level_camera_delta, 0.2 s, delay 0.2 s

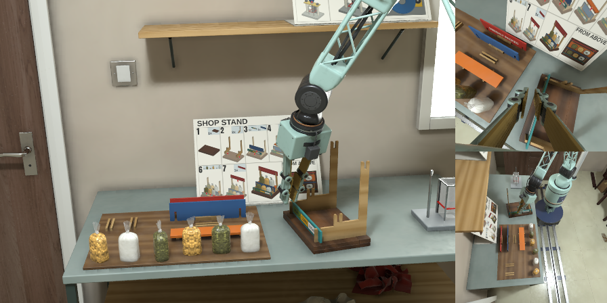R 161 619 1508, -15 94 31, 89 -1 45, 18. Base. Camera 743, -1 31 95, 100 3 0

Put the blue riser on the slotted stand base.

R435489526501464499504 B500500500
